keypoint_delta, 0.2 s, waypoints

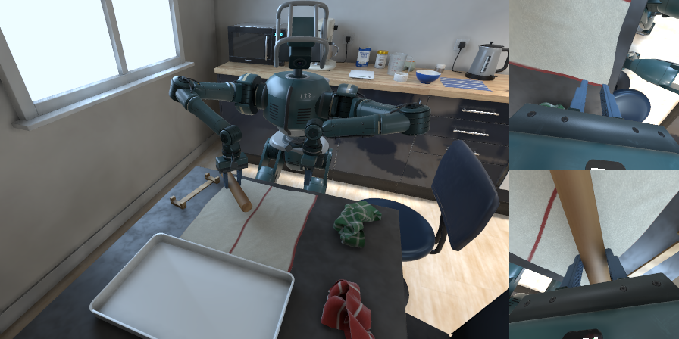R -84 639 899, -1 100 0, -92 -1 -39, 41. L 202 608 881, -1 100 -1, 38 1 93, 25. Base. Camera 705, 0 54 84, 100 0 0

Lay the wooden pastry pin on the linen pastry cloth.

R542503494485500507518501491 L502503509 B500500500
